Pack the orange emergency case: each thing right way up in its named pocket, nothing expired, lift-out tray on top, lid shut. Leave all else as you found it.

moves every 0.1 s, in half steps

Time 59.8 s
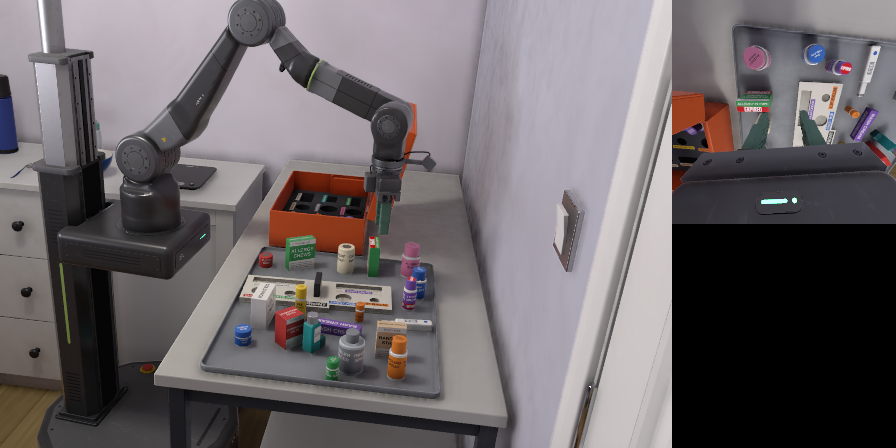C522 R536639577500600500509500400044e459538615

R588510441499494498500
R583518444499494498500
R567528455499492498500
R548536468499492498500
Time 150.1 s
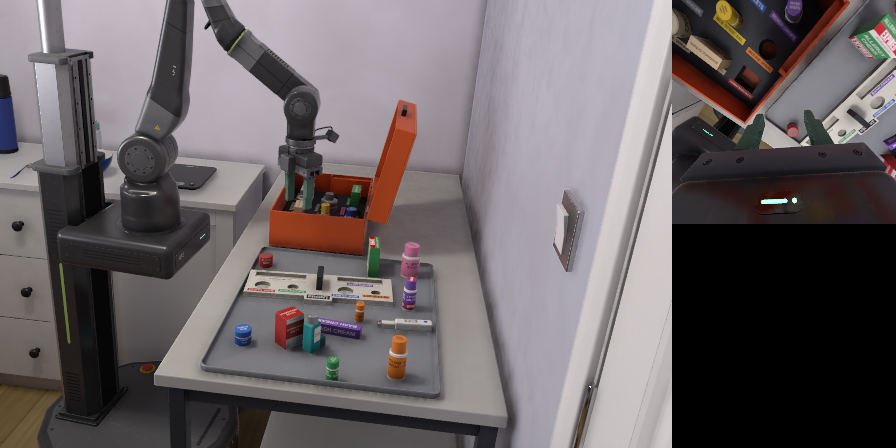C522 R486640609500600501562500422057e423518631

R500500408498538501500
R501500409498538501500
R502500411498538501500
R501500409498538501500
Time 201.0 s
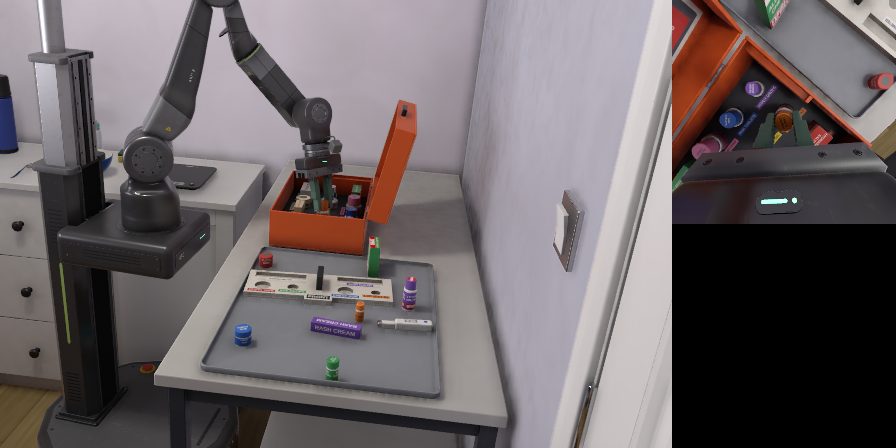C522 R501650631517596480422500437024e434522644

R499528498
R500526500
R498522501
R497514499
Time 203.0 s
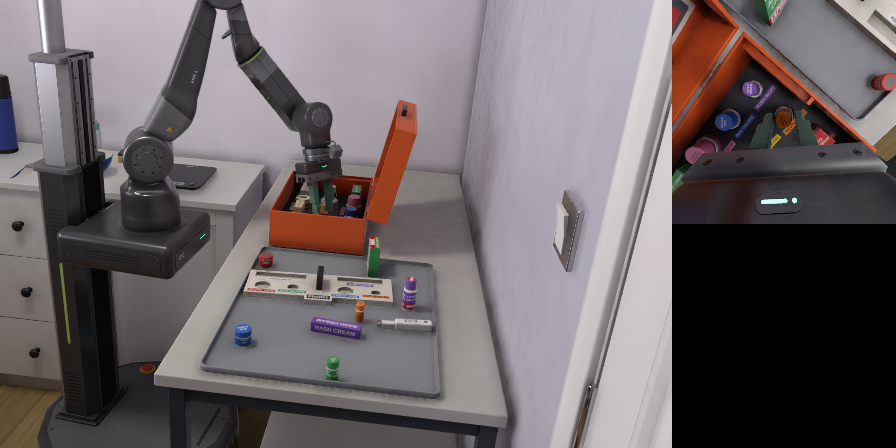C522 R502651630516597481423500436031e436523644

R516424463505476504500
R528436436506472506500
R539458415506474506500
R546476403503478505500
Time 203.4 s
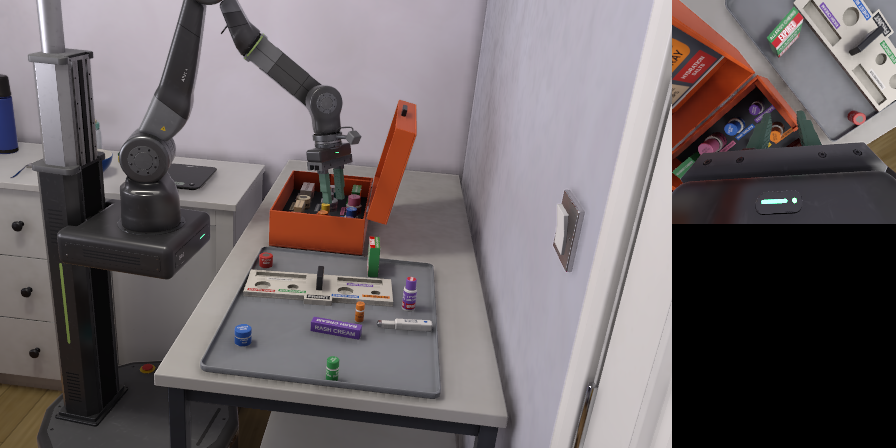C522 R509639616516598488437501422036e431520636

R545486401502482503500
R545492401502482503500
R545496401502482503500
R544500399500482504500
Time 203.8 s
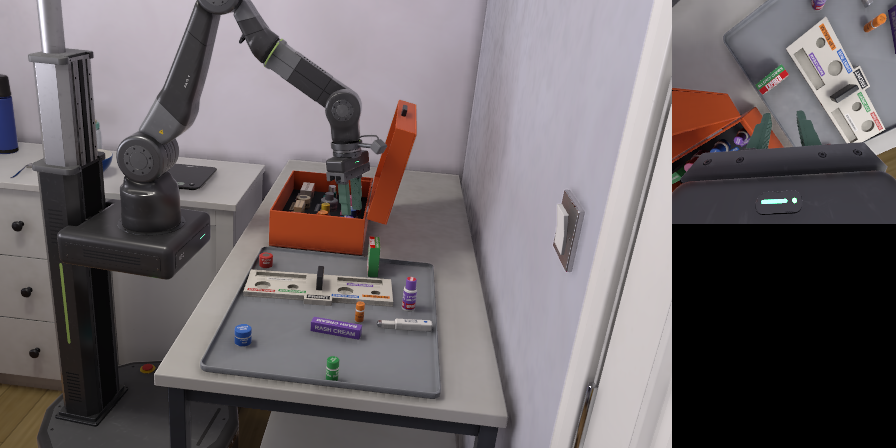C522 R519638594514599492448501415036e440524627

R544500399500480504500
R545498401502480503500
R545498401503480505500
R543498402501480506500
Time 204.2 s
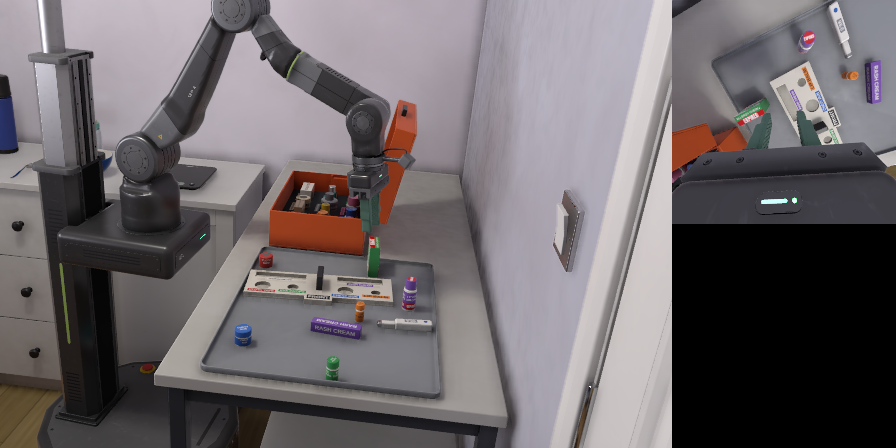C522 R529638572511599496461501408036e451532616

R543500402500480504500
R543502402500482504500
R545506401500482504500
R545514401500480504500
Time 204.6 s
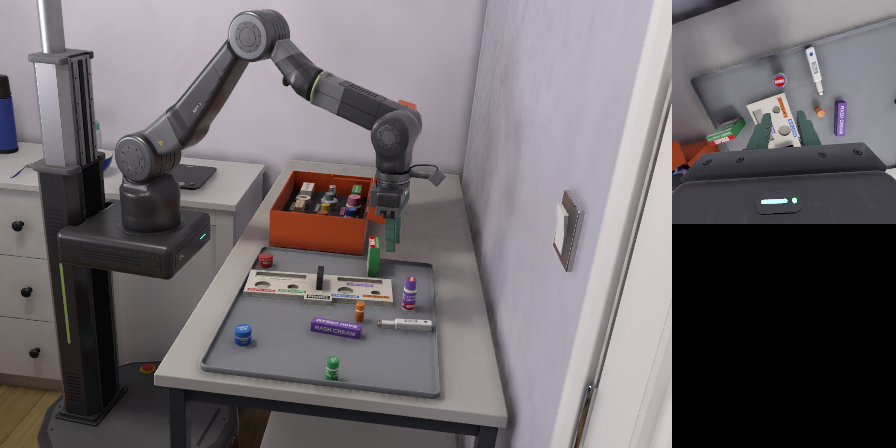C522 R539639551507600499475500403036e462544603

R541526406500478504500
R537544415501476506500
R532560427499474507500
R522568453499476505500
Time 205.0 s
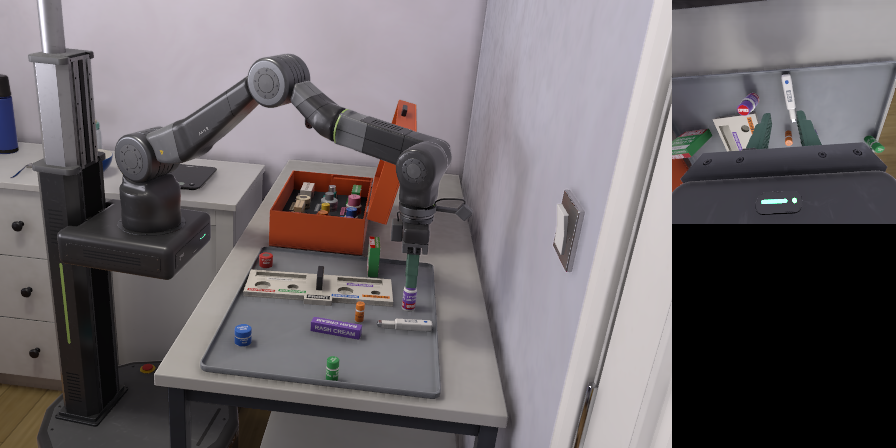C522 R546650533502600500493501400036e474564590

R509564476499480505500
R503550494499488503500
R500536500
R499516503
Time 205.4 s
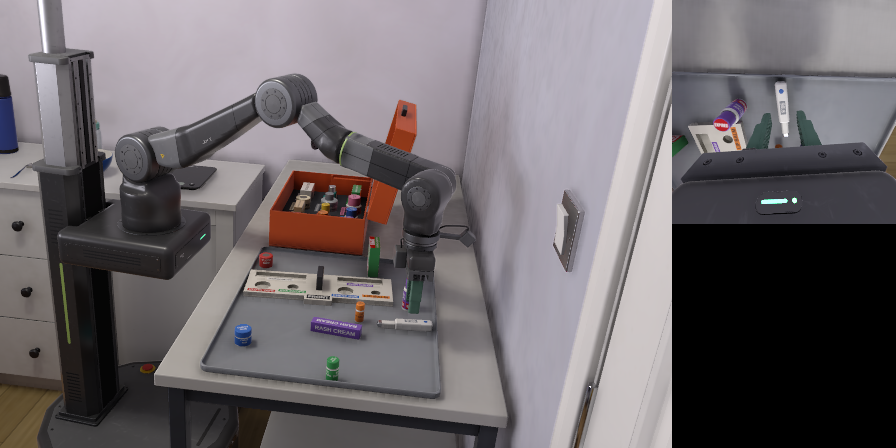C522 R547660531500600500501500400036e478574587

hold
hold
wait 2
R498498504
R497496506
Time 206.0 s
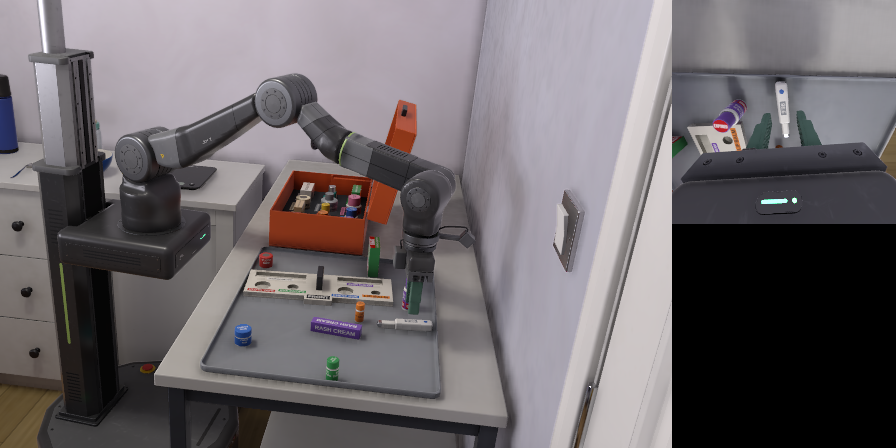C522 R547660531500600500500500400036e478574587

hold
hold
hold
R499512503
R499526503
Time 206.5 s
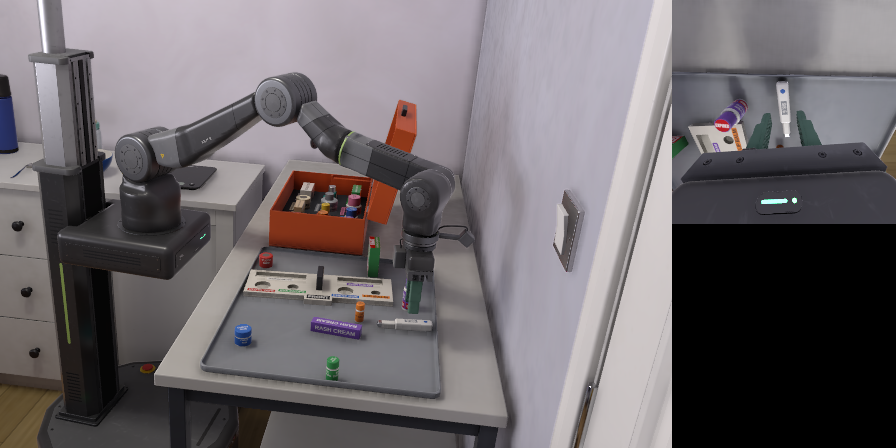C522 R547661532500600500500500400036e478574587

R499534503
R499534503
R498530501
R498522501
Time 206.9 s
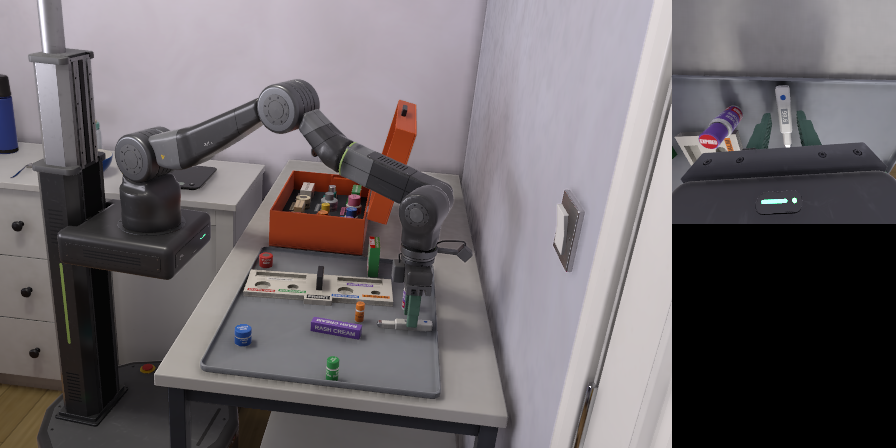C522 R547668532500600500500500400036e480577587

R497512502
hold
R499498503
R499496503500500500496
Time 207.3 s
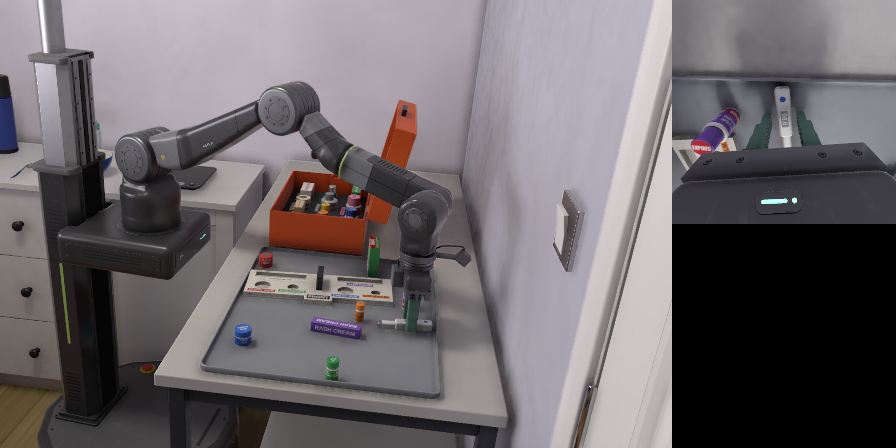C522 R547670532500600500500500400036e480578586

hold
hold
hold
R498498501499500498496
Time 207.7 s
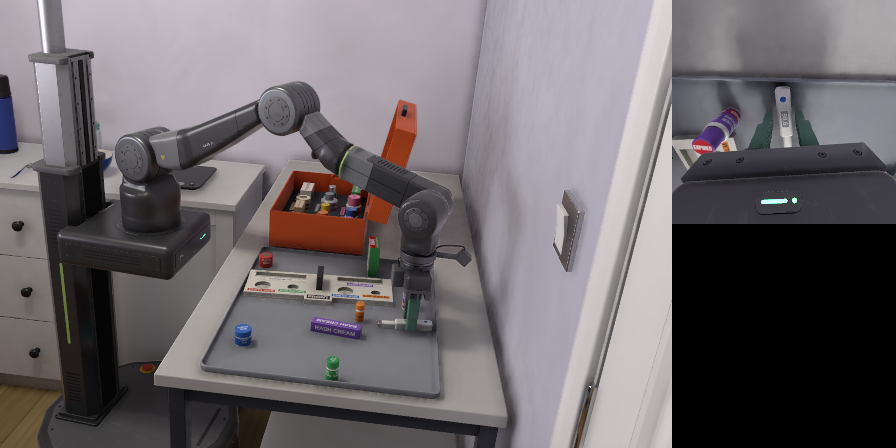C522 R547670532500600500500500400032e480578586

hold
R498498501500500500496
hold
R499498503500500500496
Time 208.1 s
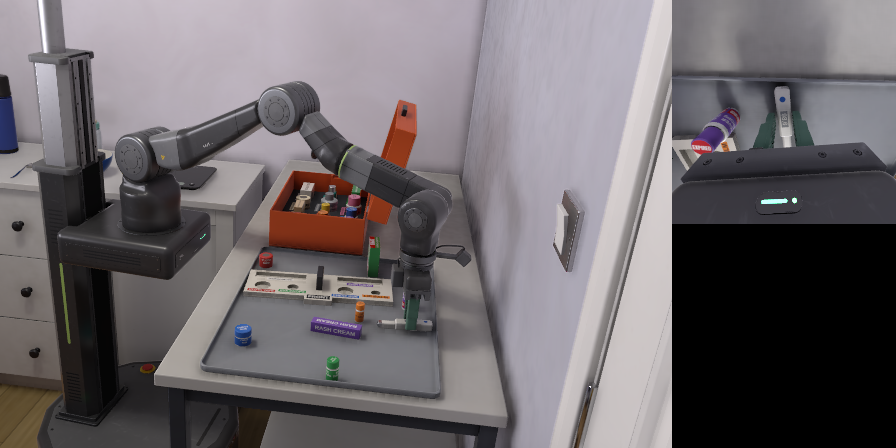C522 R547670532500600500500500400024e480577586

hold
R499498503500500500496
hold
hold
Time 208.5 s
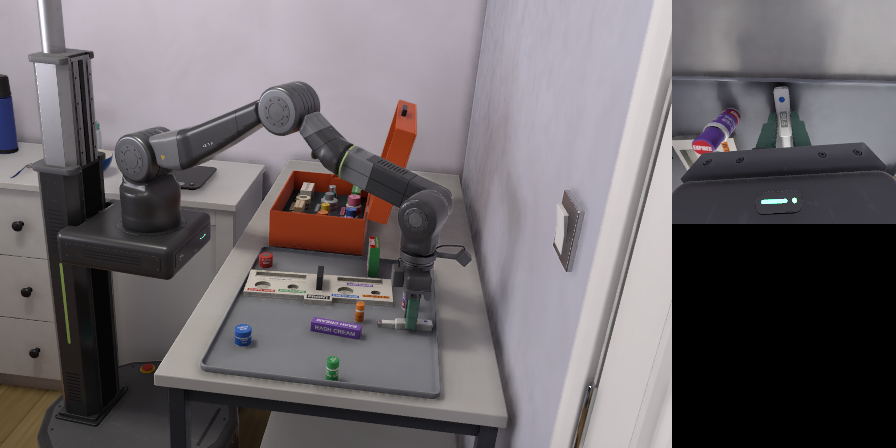C522 R547670532500600500500500400019e480578586

hold
R498478501
R495456503
R478430515
R459422528
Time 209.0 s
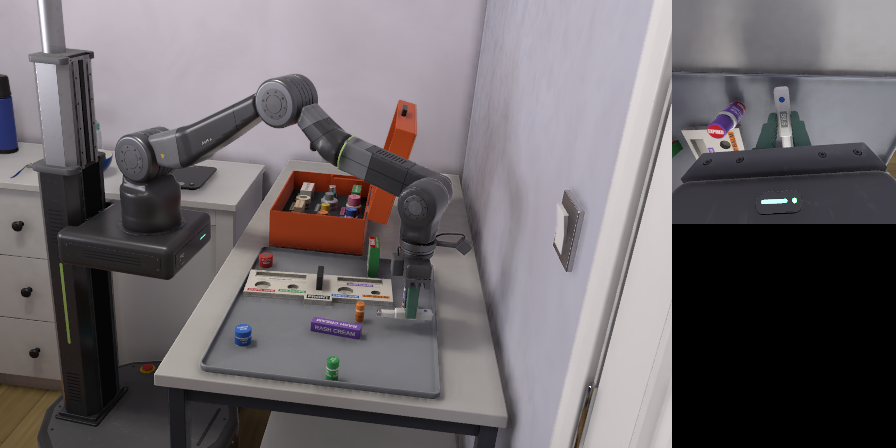C522 R546662533500600500500500400019e477572588

R435432544
R418454554500502500500
R410472560
R407482562
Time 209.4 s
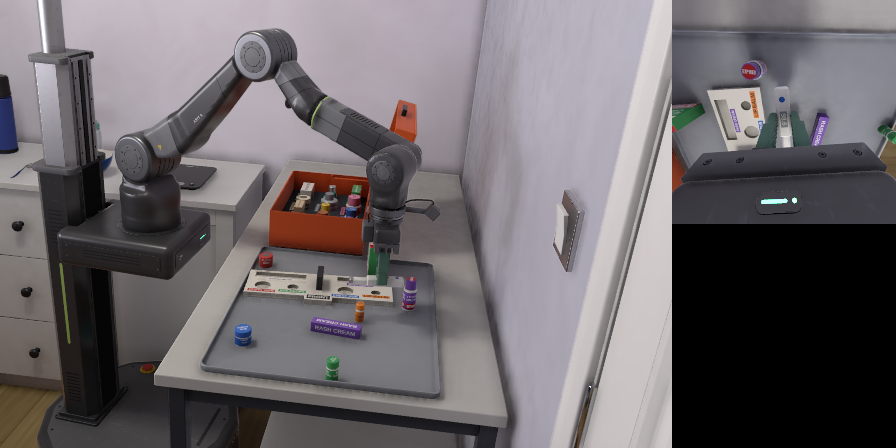C522 R530651543501600500500500400019e465550595

R407492562
R407496562
R407498562501502502500
R404500562
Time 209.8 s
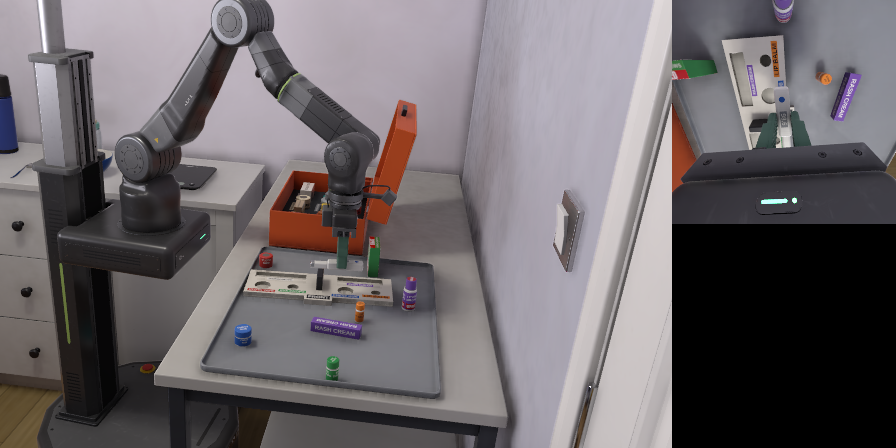C522 R510651556501600500499500400019e452536603

R406504561
R408508561
R412514559
R420522553500502500500
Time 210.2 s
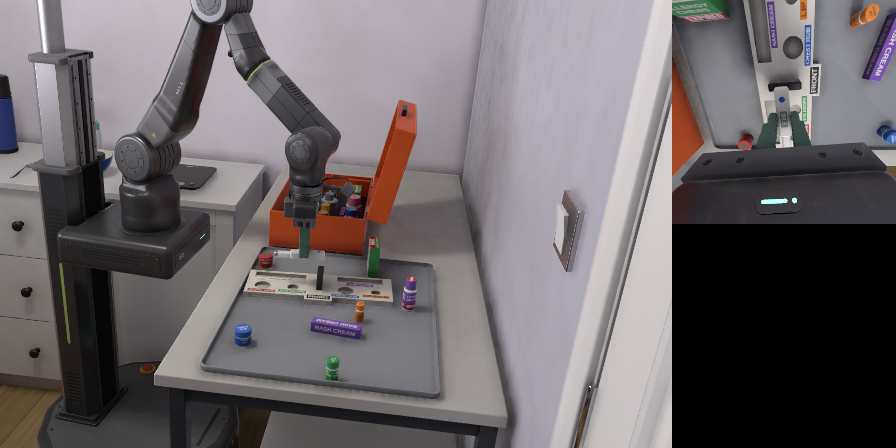C522 R490653569501600500499500400019e441527611

R441534538
R464540523
R485540511
R496532505
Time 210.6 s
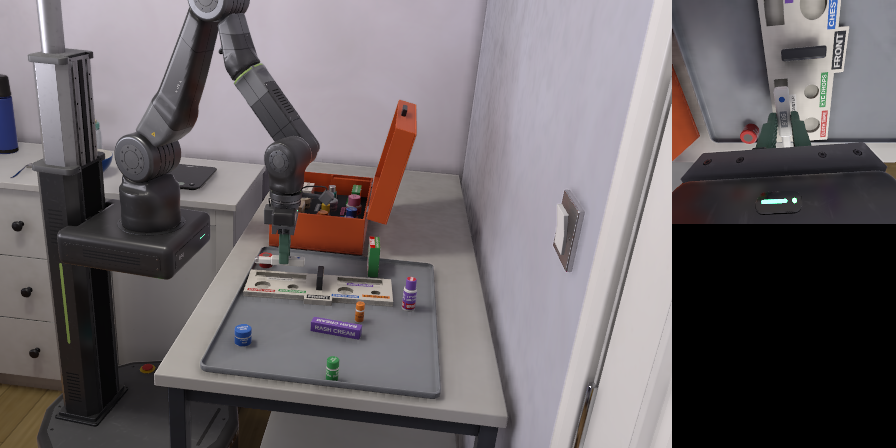C522 R481661575501600500498500400019e441527611

R500518500
R500504500
hold
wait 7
R497500499
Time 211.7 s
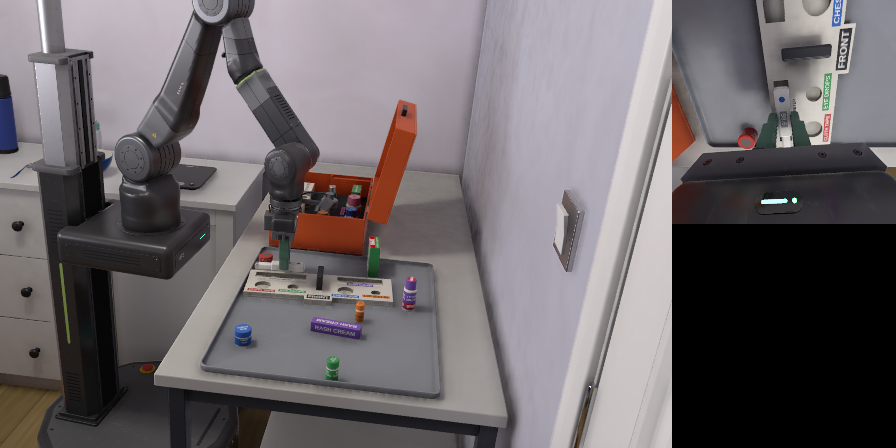C522 R482663575501600500498500400019e443528610

hold
hold
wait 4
R502506503500502500500
R501514506
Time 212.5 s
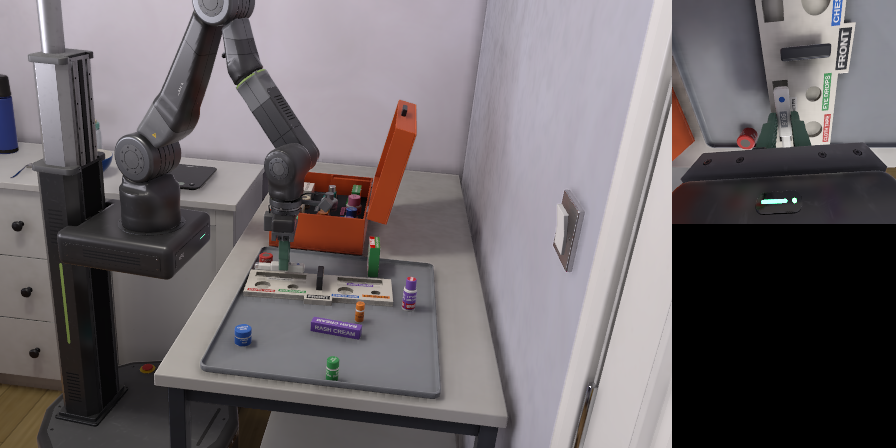C522 R482664575501600500497500400019e443529610

R500516504
R498516501
R498516501
R498514501
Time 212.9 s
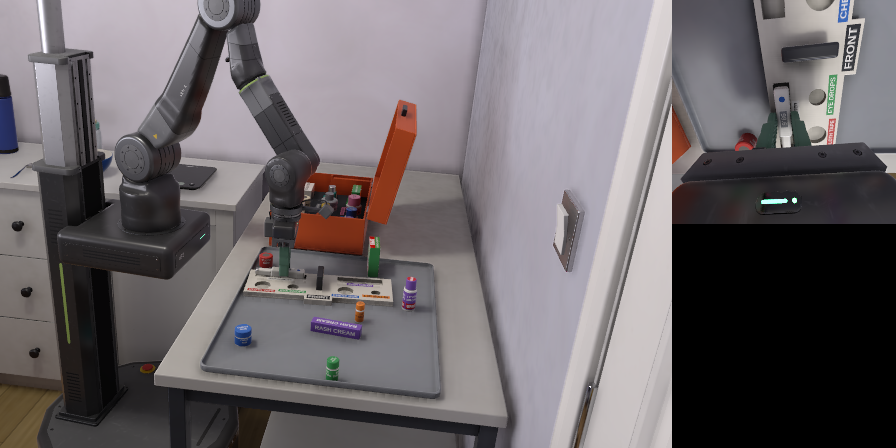C522 R482668575500600500497500400019e446530609

R498510501
hold
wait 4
R501500502
R503496501
